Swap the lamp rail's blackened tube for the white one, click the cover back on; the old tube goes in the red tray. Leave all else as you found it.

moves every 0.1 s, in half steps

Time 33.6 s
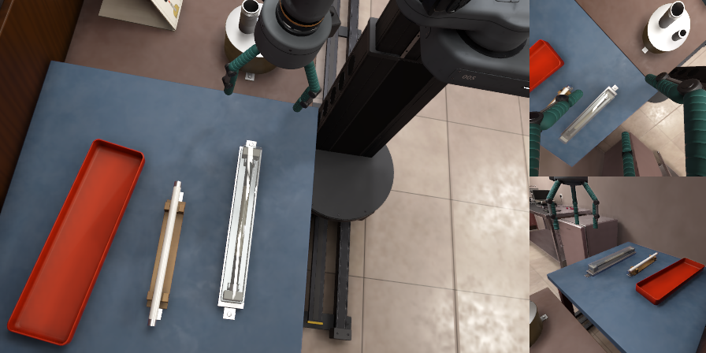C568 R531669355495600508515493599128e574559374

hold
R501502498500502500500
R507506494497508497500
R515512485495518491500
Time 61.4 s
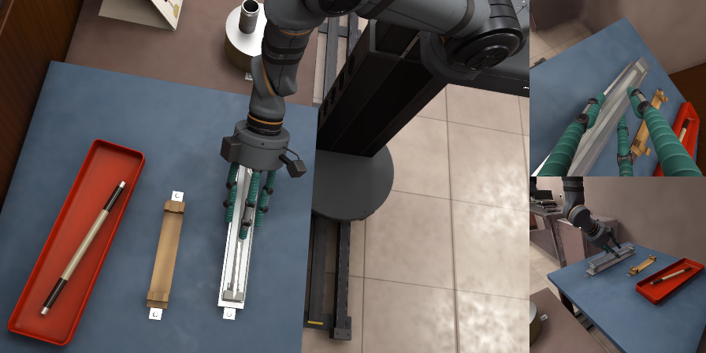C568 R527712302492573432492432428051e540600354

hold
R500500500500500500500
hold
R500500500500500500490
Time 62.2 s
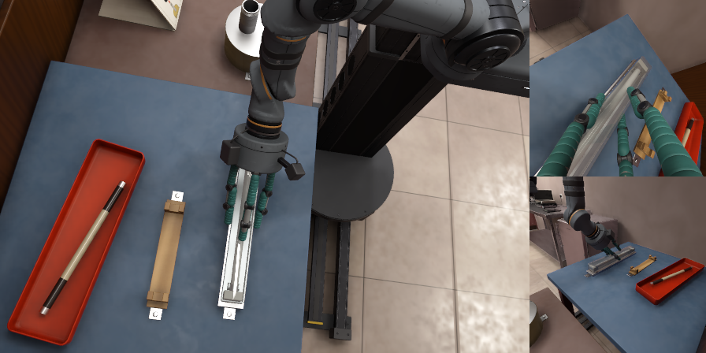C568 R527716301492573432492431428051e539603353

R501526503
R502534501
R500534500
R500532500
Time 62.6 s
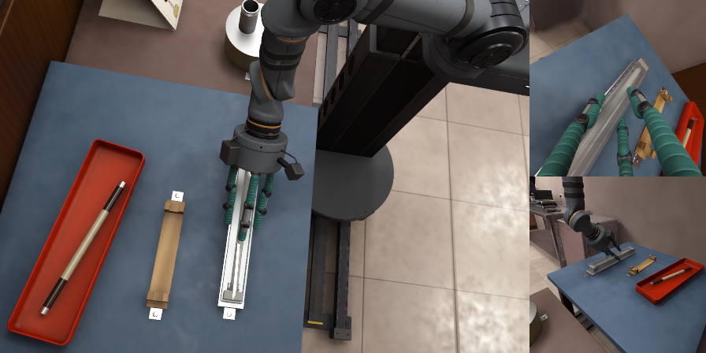C568 R527716301492572431492431428051e538604353

R500522500
R502512501500500500506
R502502501
R502496501
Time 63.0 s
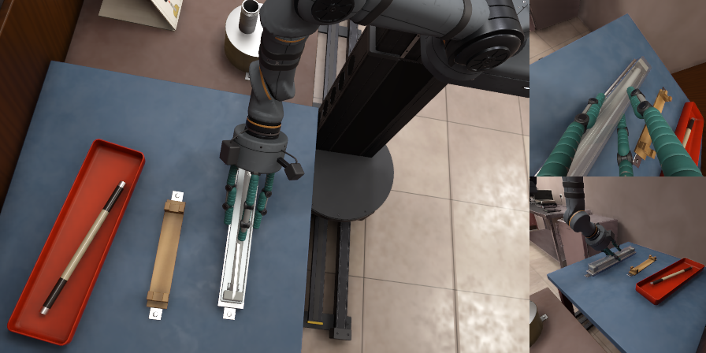C568 R527716301492572431492431428051e539604354

R502494501
Re494490499
hold
hold
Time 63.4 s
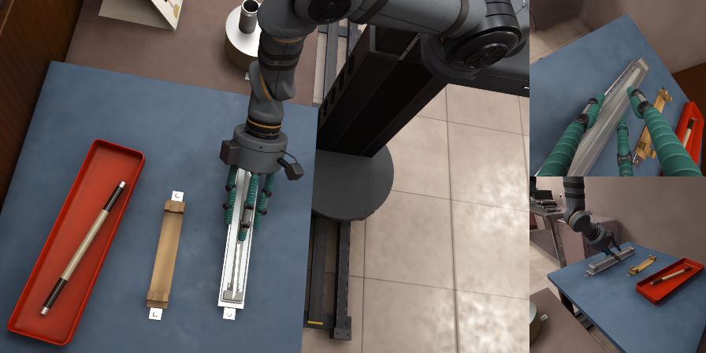C568 R527716301492572431492431428051e538604354

R502494501500500500516
hold
hold
hold
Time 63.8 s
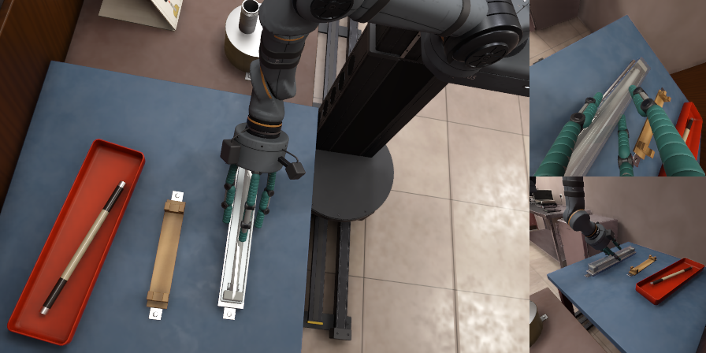C568 R527715301492572431492431428064e538603354

hold
hold
R500498500501500498540
R500480500501500498540
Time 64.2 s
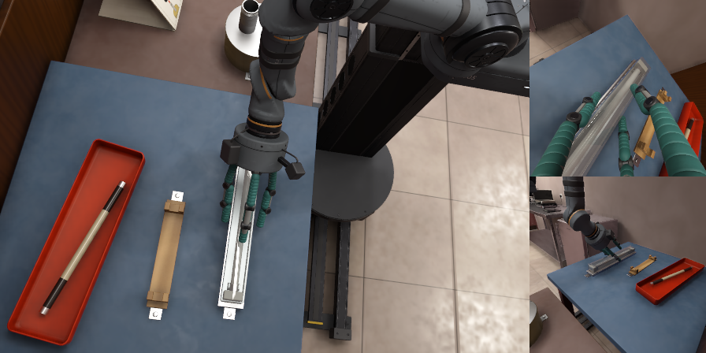C568 R527715301492573432492431428068e538603354

R499458502500500500540
R501434507500500500537
R503420517
R506418531
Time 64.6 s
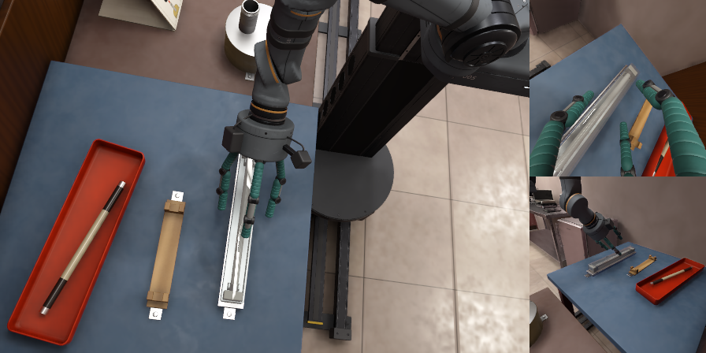C568 R527702303492573432492431428098e543590356

R505422544
R504438541500498500500
R502456529
R502478514
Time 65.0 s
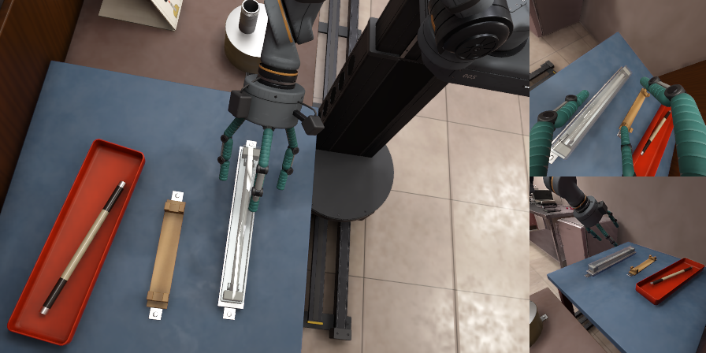C568 R528688311492573432492432427110e550577363

hold
hold
hold
hold
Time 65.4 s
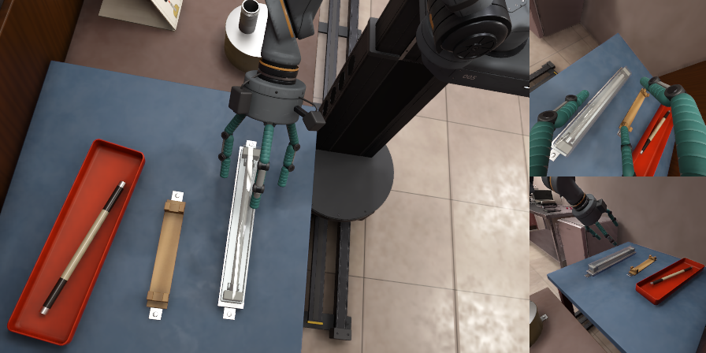C568 R528687312493573432492432428110e551577364

hold
hold
hold
hold
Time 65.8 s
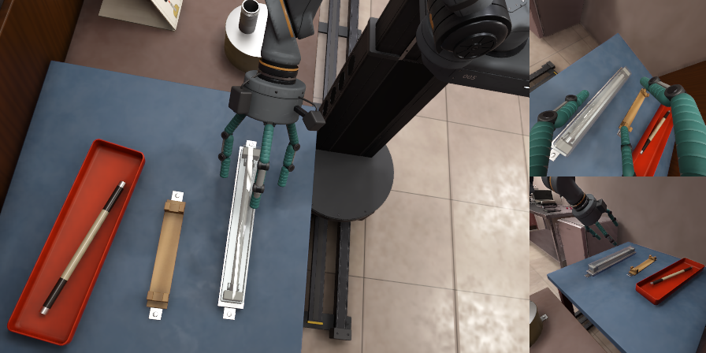C568 R528687312493573432492431428110e551577364

hold
hold
